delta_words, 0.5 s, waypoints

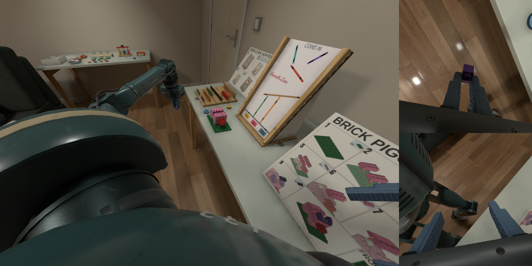R 213 195 41, -67 69 27, 37 0 93, 73. L -128 394 643, 7 99 11, 91 -1 -42, 14. Base. Head 45 43. Camera 483, 0 68 73, 100 0 0

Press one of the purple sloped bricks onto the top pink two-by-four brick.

R right 0 L right 175 up 38 near 46 tipnear 13 ccw 30 tipleft 3 close 14 B500500500
